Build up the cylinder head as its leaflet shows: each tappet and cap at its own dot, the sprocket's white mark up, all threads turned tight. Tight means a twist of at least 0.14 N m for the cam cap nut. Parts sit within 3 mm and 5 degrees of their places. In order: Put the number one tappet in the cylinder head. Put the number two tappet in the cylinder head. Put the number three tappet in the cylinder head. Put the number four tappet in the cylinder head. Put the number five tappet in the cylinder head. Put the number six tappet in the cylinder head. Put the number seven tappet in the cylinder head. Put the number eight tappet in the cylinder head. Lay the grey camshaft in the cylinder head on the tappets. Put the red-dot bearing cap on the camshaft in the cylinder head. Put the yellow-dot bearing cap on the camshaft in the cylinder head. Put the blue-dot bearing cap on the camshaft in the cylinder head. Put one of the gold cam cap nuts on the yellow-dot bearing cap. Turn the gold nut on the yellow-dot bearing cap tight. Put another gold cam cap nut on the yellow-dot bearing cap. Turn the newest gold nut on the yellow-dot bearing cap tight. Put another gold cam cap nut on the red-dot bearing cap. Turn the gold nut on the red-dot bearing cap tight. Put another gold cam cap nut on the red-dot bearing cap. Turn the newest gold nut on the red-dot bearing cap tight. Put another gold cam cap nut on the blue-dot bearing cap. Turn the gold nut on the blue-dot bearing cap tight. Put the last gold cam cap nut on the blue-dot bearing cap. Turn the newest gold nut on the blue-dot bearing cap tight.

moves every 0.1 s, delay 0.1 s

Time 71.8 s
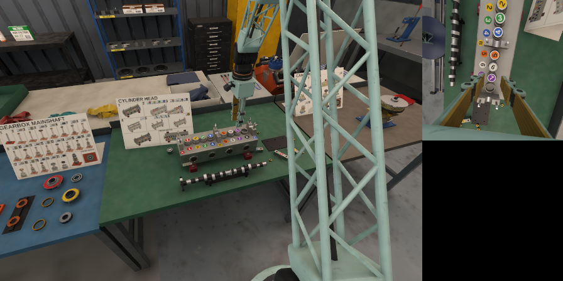C543 R529647450500600501472499596048e536482364 E484543

R435494494
R433499493
R432502495
R432502495
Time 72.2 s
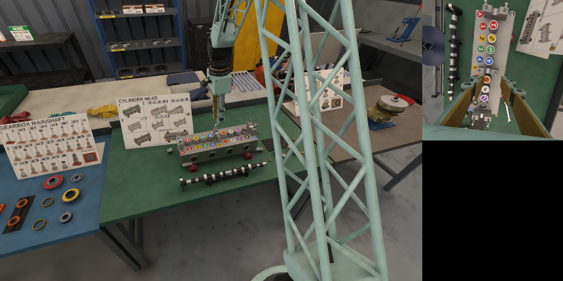C543 R501646447501600500472500596048e520483362 E484543

R433501493
R433502494
R432503494
R432502494
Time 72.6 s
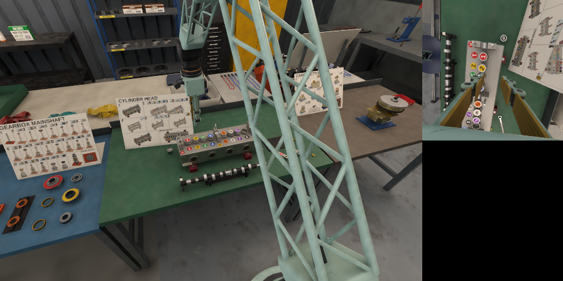C543 R475646445502600500472501596048e508485361 E484543

R433501494
R434505494
R442520495
R455537496
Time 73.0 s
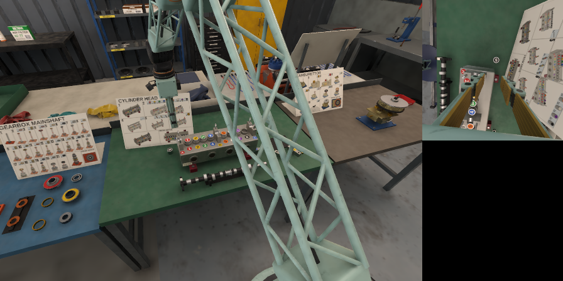C543 R447648442502600500472501596048e492491360 E484543

R475555499
R491564499
R500565500
R502560500501500503500
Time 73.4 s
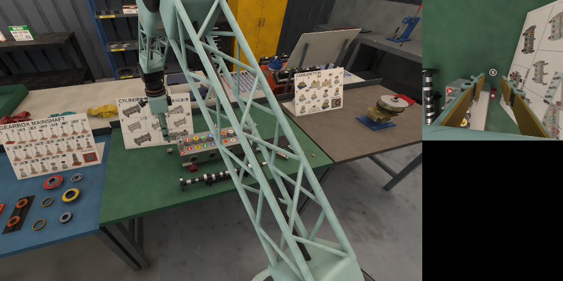C543 R437674441502600499472502596048e479508369 E484543

R502545500
R501529500
R501514500
hold
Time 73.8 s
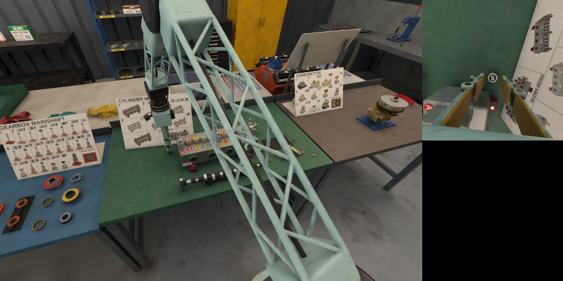C543 R438688441500600499472501596048e477516374 E484543

hold
hold
R500509500
R500517500
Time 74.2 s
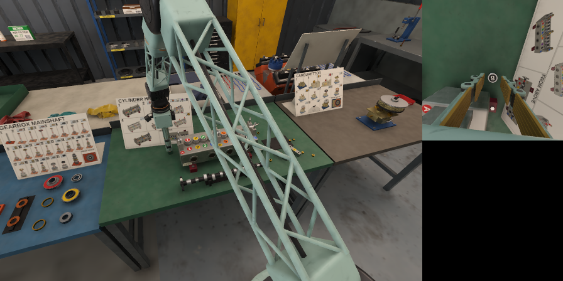C543 R438688442499600500472500596048e478515374 E484543

R500521501
R501517501500500500472
R501510500
hold
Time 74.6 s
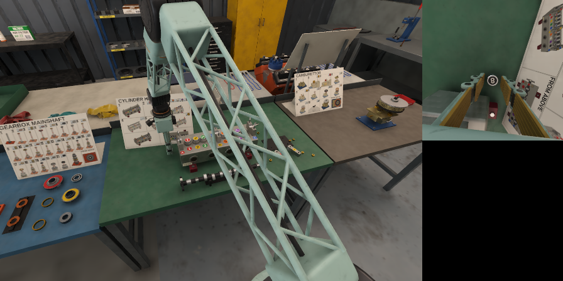C543 R438696442500600499472501596046e476520377 E484543

hold
hold
hold
R500498500
